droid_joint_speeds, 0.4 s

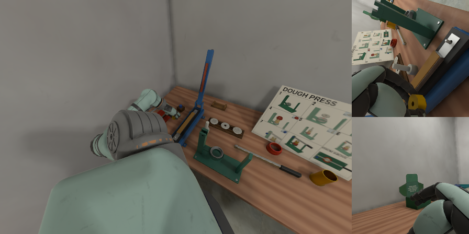R joints -17 41 7 119 58 -14 42, 428 -348 193, 65 60 -47, 76 -48 43, 81, tips 13 -10 103, 18 89 104, 3 90 105. L joints -36 32 48 115 109 -88 -56, 189 537 118, 24 26 -94, -72 69 0, 19, tips 13 -23 104, 17 -55 105, 3 -54 105. Torso joints 296. Base. Head 68 46. Camera 56 75 644, 20 64 -74, 93 -37 -7

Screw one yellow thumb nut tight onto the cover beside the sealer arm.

[0.00, 0.00, 0.00, 0.00, 0.00, 0.00, 0.00, 0.00, 0.000, 0.000, 0.000, 0.000, 0.000, 0.000, 0.000, 0.000, 0.000, 0.55, 0.25, -0.29, -0.22, -0.57, 0.16, 0.58, 0.94, 0.000, 0.000, 0.000, 0.000, 0.000, 0.000, 0.000, 0.000, 0.000, -0.001, 0.000, 0.000, 0.000, 0.00, 0.00]
